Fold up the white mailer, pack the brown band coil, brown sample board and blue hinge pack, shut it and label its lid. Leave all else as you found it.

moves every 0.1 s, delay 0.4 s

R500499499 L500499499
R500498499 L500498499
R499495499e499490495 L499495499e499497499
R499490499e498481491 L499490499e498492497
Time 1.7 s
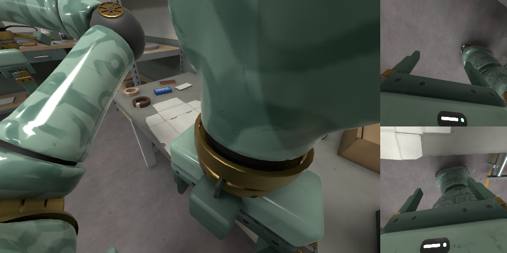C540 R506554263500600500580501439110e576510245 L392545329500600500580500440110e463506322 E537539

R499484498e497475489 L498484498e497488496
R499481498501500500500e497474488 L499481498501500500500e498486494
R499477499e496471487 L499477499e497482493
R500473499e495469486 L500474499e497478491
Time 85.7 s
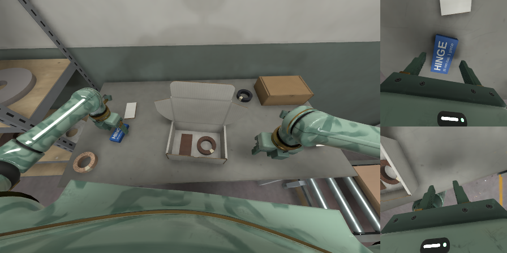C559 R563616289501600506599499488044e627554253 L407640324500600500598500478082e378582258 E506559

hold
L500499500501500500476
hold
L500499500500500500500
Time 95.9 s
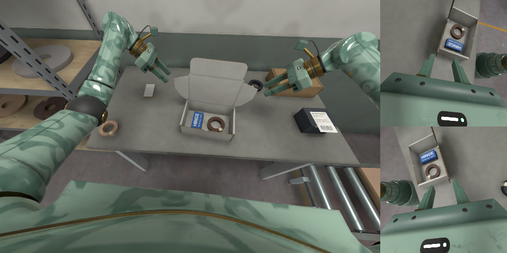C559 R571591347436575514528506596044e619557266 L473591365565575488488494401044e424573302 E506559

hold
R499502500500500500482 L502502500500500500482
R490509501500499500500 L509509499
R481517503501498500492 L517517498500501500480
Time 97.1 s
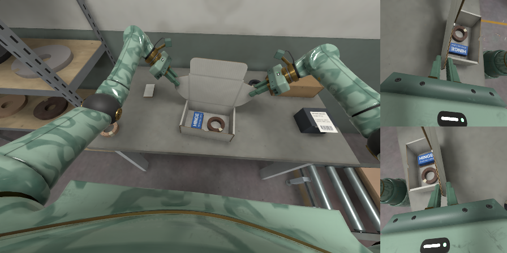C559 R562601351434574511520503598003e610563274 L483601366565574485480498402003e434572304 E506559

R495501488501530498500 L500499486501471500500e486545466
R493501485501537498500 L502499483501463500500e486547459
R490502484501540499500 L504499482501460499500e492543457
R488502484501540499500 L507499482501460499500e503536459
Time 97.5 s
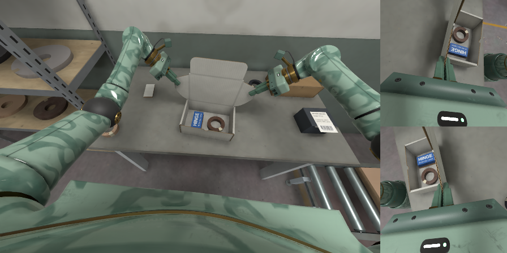C559 R562601351435574517528503596002e611563272 L483601366566575491489498401002e433574303 E506559

R485503486501540499500e495518492 L509500483502459499500e514531461
R482503489501542500500e477541503 L511500484502457498500e526526463
R481503491502544500500e462549515 L513500485502456497500
R481503495503545501500e450547524 L515500488502455497500
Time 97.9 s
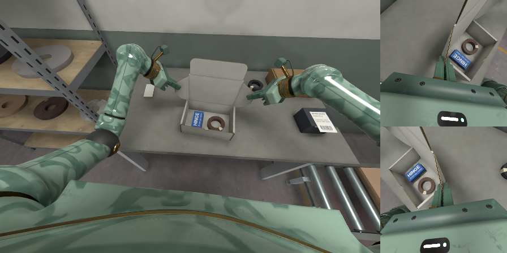C559 R559601346454574549573499568002e621563258 L484601360561575527540500408002e428593287 E506559

R481503498504543501500 L516500491503457496500
R483502500504537501500 L514499493503463496500e542500482
R486503499506529501500 L510500493504472496500e520499492
R491508493514517499500 L504505489512484495500e487507486
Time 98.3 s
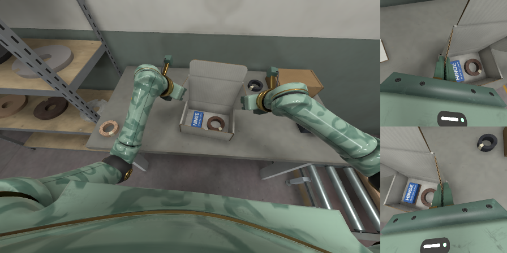C559 R551601341498572570600499504003e609580261 L489602352528571564591501458003e444606268 E506559

R495513485522506496500 L499511483521495494500e458515475
R497518480526501494500 L497515479526500494500e444515470
R498520481527501493500 L497517480527500494500
R498521485525501494500 L498518485525500494500
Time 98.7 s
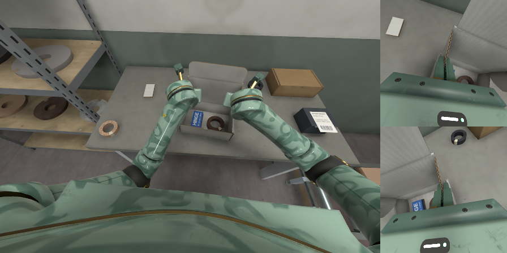C559 R546602340526567570593503463002e590591266 L493603350502566575600499498002e454606262 E506559

R498519488521500494500e501505489 L499516488521501495500
R499513492514500496500e498504495 L500510491514501497500
R499508495507500498500e498503498 L500505495507501498520
L501502498
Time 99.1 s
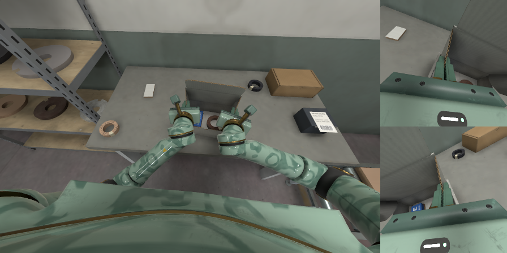C559 R544610332531530590593511464002e595595257 L492611342505530595600491498002e432612250 E506559

hold
hold
L499499496500501500500
L494496481501502501500
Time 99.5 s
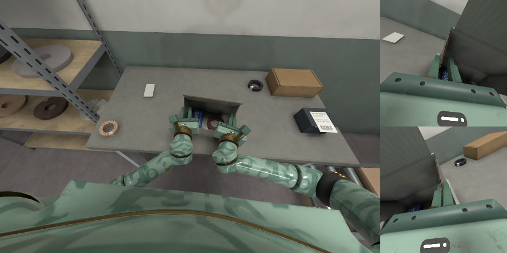C559 R544613330531517593593512466002e594596255 L492614340506516598599488496023e428612247 E506559

L487494469500504503500
L474495472498507507500e458492487
L463496487496510511500e443483501
L460494506492515516500e435472522
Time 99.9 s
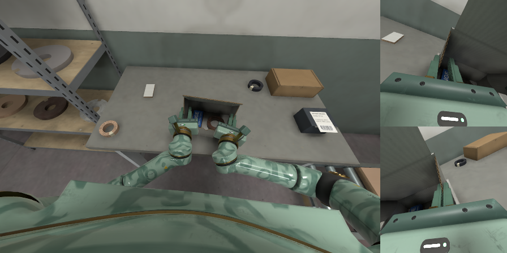C559 R544613330531517594593512466002e594596255 L491613338507516598599488494023e427612247 E506559

L467490519488521522500e437461542
L480485526486526526500e447452559
L490483528485528529500e461445568
L494482527484528530500
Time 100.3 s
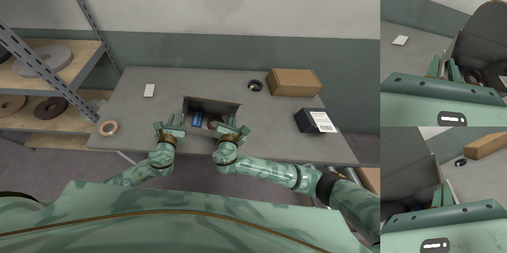C559 R544613330531517594593513467002e594596256 L480612329517522596599499483022e411608242 E506559

L493480527483529531540
L498473521482530532500
L506467512482531533500
L514461503482532533500
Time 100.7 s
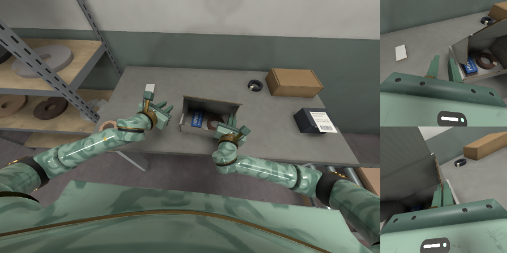C559 R544613330531517594593512466002e594596255 L472605340535550579581527447022e389590264 E506559

R500501500500500500500 L519458499482531532500
L526460495484527529500
L535466493487522524500
L547478490491515516500
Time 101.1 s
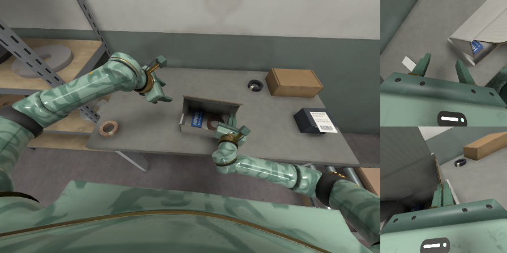C559 R544613330531516593593512466002e594596255 L472594347532583547535536413062e389567289 E506559

L559488488495508509500
L565495486498503504500
L567496486499502503500e566491504
L564499486499502502500e565496498
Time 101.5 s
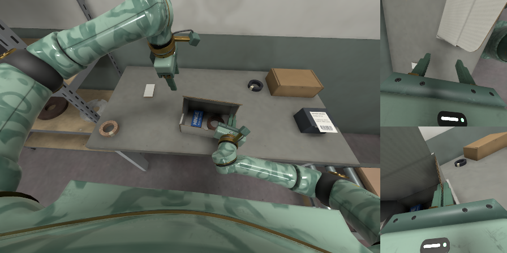C559 R544613330531516594593512467002e594596255 L485578345510598519489520403062e411545309 E506559

L562502487499502501500
L555506488
L548510489
L532509493500500499500
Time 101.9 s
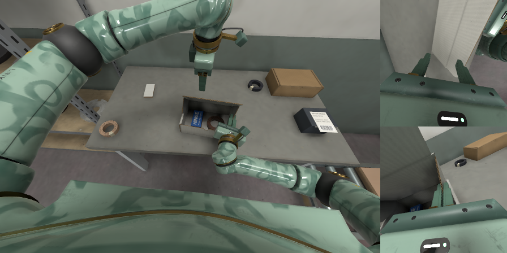C559 R544613330531516594593512467002e594596255 L511576340503599514482515403062e438537314 E506559

hold
L502501500
hold
L500501499500500499504
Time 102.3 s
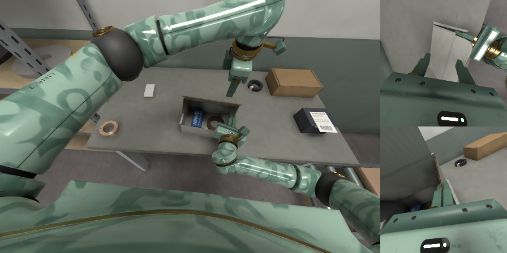C559 R544614330531516594593512467002e594596255 L533579335502599513480513403062e461536310 E506559

L497505495500499500500
L493509490
L493513485500499500500
L495517482
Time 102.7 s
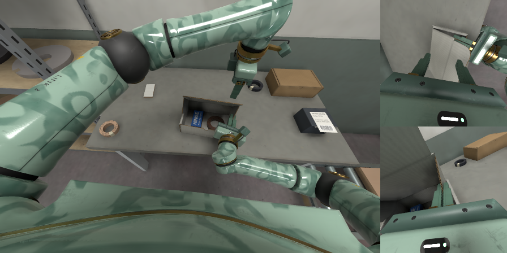C559 R544614330531516594593512467002e594596255 L534580335503599513481514403065e465537309 E506559

L496522484
L497527487
R501499501 L498530493
L500531498500500500504
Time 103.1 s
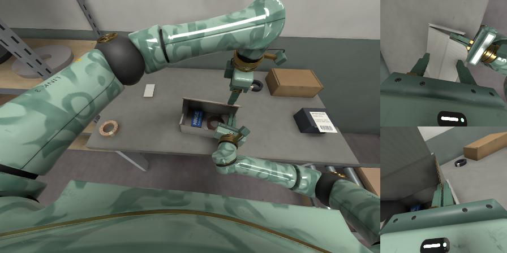C559 R544614330531516594593512467002e594596255 L532584331503599514482514403066e461539310 E506559

L501528504
L502525507
L501516507496500501500
L501508505491500502500
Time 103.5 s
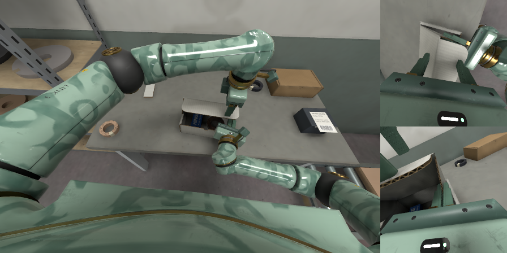C559 R544614330531515594594512467002e594596255 L532595327503599514482514403068e459545310 E506559

L500502503488500502500
L500501502488500502504
L500501500489500503500
R500500500500501500520 L500500498490500503500
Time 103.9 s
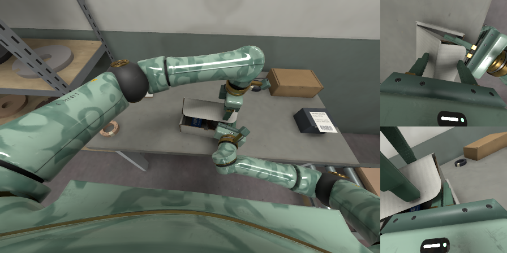C559 R544614330531516594594512467002e594596255 L532603329502600509482509402070e460551308 E506559

L500500498494500501500
hold
hold
R499499499
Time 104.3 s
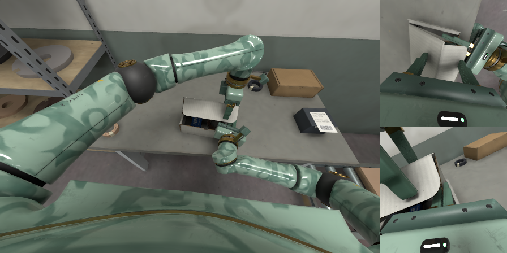C559 R544614330531516594593512467002e594596255 L532602329498600492482492402075e465550307 E506559

R497497486499499499500
R496495470499497497500
R510498468497496499500
R528504477494495504478e539479484
R541510494488492509500
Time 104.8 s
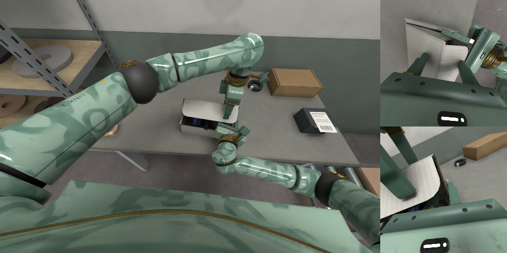C559 R544614330532516593593512466023e594596255 L532602329498599489482489402075e467550306 E506559

R544514509483490513500
R536516523477487518500
R526516531471484523500
R517513533471483523500
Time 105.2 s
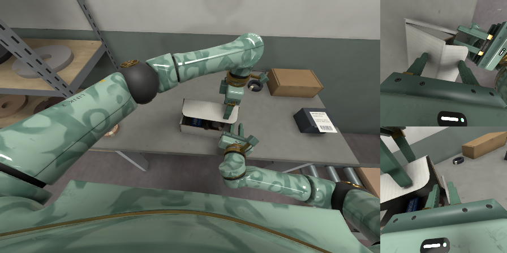C559 R548613319526521594595511471014e603594248 L532602329498599489482489402075e467550306 E506559

R512509530475485521500 L499500500500500500500
R509507526477486519500e506461521
R506505525482489516500e500464528
R503502525487492512500e494473530
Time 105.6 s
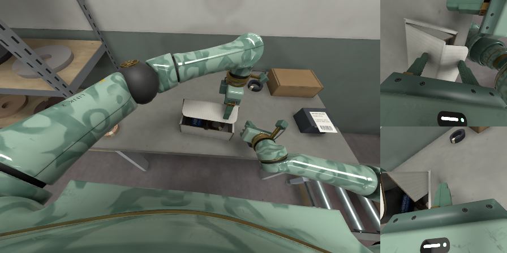C559 R563620327501553585595527482000e623570248 L532602329498599489482488402075e467550306 E506559

R499504522490494509500e489480531
R499503522491495507500e487486529
R500503522491495506500e486499523
R498504524489494508500e483516520
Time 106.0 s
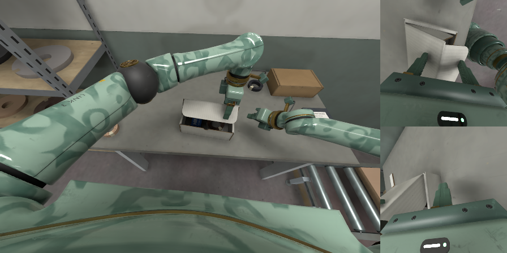C559 R567623338469572561587548488000e626553255 L532602328498599488482488402074e467550306 E506559

R494505527488492510500e476526523
R492506529487491512500 L500501501
R489505530487492512500
R479506524490494509500e454523533
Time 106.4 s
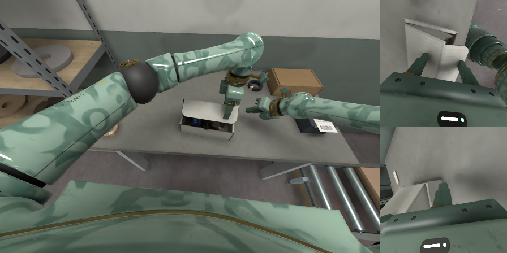C559 R567625348456576549582555488000e622548266 L532602328498599488482488402074e467550306 E506559

R467509517494497505500e458520524
R458512509e469517514
R456511504500500500500e479511509
R470507501
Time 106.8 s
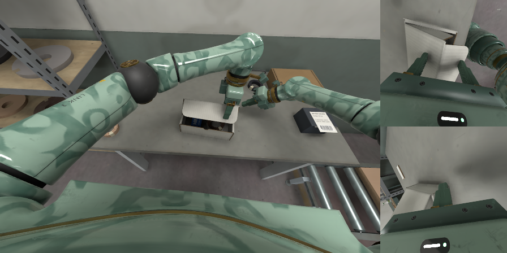C559 R564627360440575528574565486000e608559278 L532602329498599488482488402074e467550306 E506559

hold
hold
hold
hold
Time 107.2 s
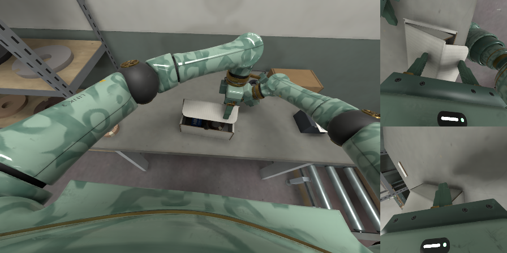C559 R548632364435573522572568485000e594566285 L532602329498599488482488402074e467550306 E506559

hold
R494500492
R489500486500499500500 L500501500501500500500
R490500486 L502504498505500499500
R495500491 L503508497510499498495
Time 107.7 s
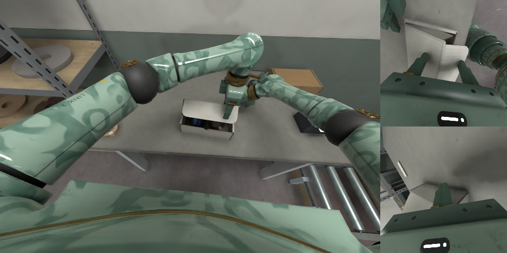C559 R545632364435573523572568485000e593566286 L532602329498599488482488402074e467550306 E506559

L502513497517499497500
R499500497 L501516498523500496487e481518502
L500516499526500495500e481519501
L500515500526500494490e485514501
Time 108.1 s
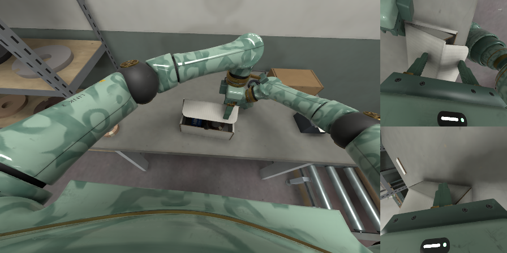C559 R542632361435573522572568486000e597566284 L532603329498600491482490402074e466550306 E506559

L501515501524500495492e489512499
L501514500520500496500
L500514499514500497500
L500514497509500498500
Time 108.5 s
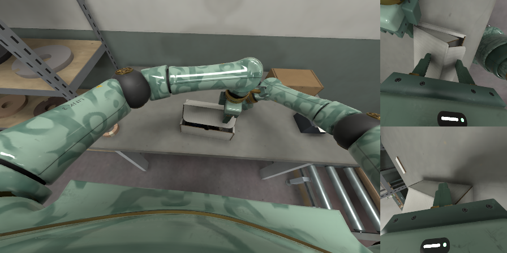C559 R542632360435573522572568486000e598566283 L533608328503598519483520403061e460556307 E506559

L499515496507500498500
L499514496506500499505
L499510495497500501500
L499505495488500503497
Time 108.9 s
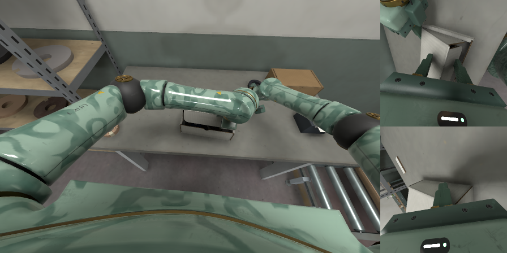C559 R542632360435573522572568486000e597566283 L533614328508588546485547413053e457561307 E506559

L498502495482500503500
L498502494481500503511
L498503491480500504500
R502498500 L498505489480500504506
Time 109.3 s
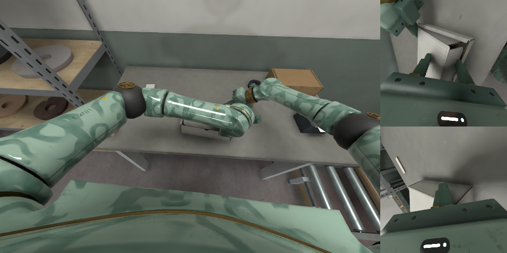C559 R542632359435573522572568486000e597566283 L532619326509586551485552416059e457564305 E506559

R514491503 L498507490482500503500
R528482505 L499509492485500503500
R539472500 L500509495490500502500
R543467491501499499533 L500508496494500501500
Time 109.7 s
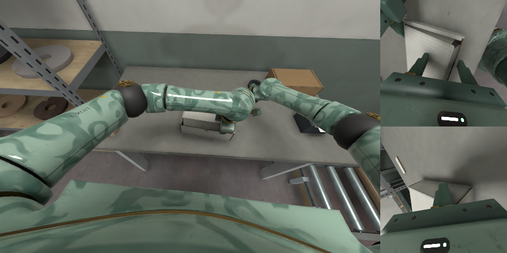C559 R542633359435573522572568486000e598566283 L532620323505596527483527405070e458563305 E506559

R544472484506493491500 L500507497
R542483479512487482500e533475477 L500507498
R541489477516484477500 L500508499499500500500
R541491477517483476500 L500508500
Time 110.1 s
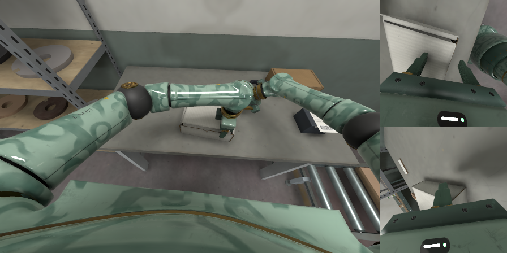C559 R552626360435573522572568486000e602563281 L531623320501600506483506402076e460564304 E506559

R541491478517483476500
R541491478517484475500 L499502500
R541491479516484476500 L499494500
R538491480515485478500 L499486500
